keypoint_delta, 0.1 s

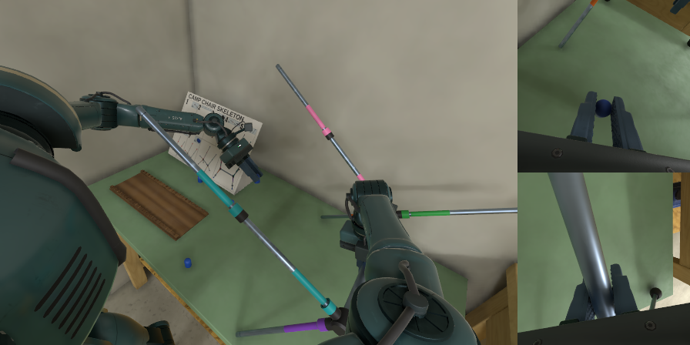R 294 501 298, 26 94 -20, 76 -33 -56, 18. L 34 484 602, 70 61 -38, -40 -11 -91, 19. Base. Camera 677, 5 61 79, 100 -8 0

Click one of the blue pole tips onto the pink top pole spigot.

R500508499512494490484506511 L482453530523471506508471473 B500500500
